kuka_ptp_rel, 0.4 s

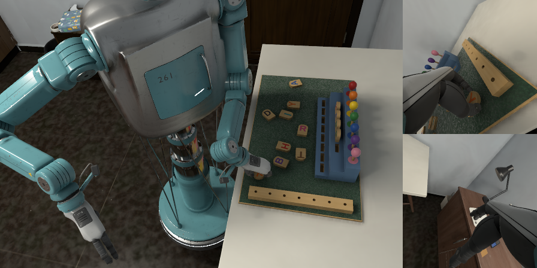R joints -31 70 19 126 48 -56 34, 367 -406 237, 0 0 -100, 100 0 0, 96, tips 15 -12 123, 21 106 124, 4 106 125. L joints 13 -1 -46 82 150 106 -95, 352 122 38, -19 17 -97, -64 -77 0, 18, tips 15 -24 124, 15 -70 125, 6 -43 71. Torso joints 465. Camera 861 -284 1086, -58 25 -77, 52 84 -12

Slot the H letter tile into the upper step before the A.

R: PTP_REL {A1 0.18, A2 0.11, A3 -0.27, A4 -0.11, A5 -0.02, A6 0.09, A7 0.08}
L: PTP_REL {A1 -6.03, A2 3.79, A3 1.35, A4 11.94, A5 -17.63, A6 2.39, A7 13.97}
L: GRIP(3.7)
L: SET_thumb({thumb_x 0.2, thumb_y 3.3, thumb_z 0.8})
L: SET_index({index_x 0.2, index_y -4.2, index_z 1.2})
L: SET_middle({middle_x 0.1, middle_y -0.1, middle_z -4.9})
